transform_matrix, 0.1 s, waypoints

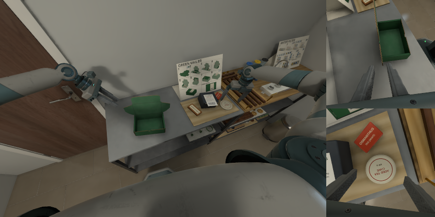R 526 -659 89, 0 0 -100, -38 -93 0, 120. L 597 155 222, -9 -52 -85, -99 13 3, 32. Base. Head -14 54. Camera 127 -20 736, 56 -14 -81, -25 -97 0
right matrix: 0.926 -0.378 0.001 0.526 -0.378 -0.926 0.005 -0.659 -0.001 -0.005 -1.000 0.089; gripper: 0.120
left matrix: -0.092 -0.992 -0.090 0.597 -0.843 0.126 -0.522 0.155 0.529 0.028 -0.848 0.222; gripper: 0.032
base: 0.000 0.000 0.000
head: -0.251 0.949

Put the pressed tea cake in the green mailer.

right matrix: 0.985 -0.170 0.005 0.528 -0.170 -0.985 0.004 -0.663 0.004 -0.004 -1.000 0.040
left matrix: -0.084 -0.992 -0.090 0.596 -0.849 0.118 -0.515 0.156 0.522 0.033 -0.852 0.222
base: 0.000 0.000 -0.001
head: -0.265 0.942
